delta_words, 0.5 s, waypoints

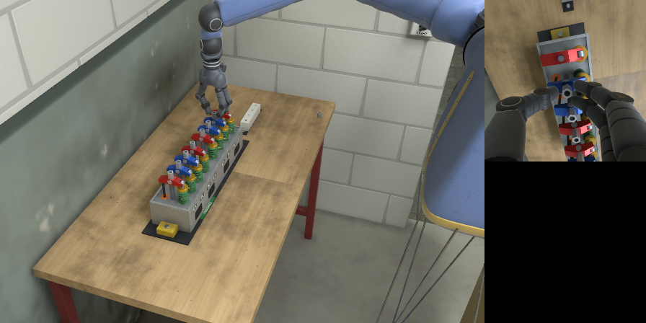R -102 951 1594, 0 100 -1, 84 0 -54, 23, tips 0 -23 177, 15 23 178, -15 22 178. Base. Camera 1162, 0 60 80, 100 0 0

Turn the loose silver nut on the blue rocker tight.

R right 36 down 2 near 2 close 1t500500500i500499500m500500500 B500500500
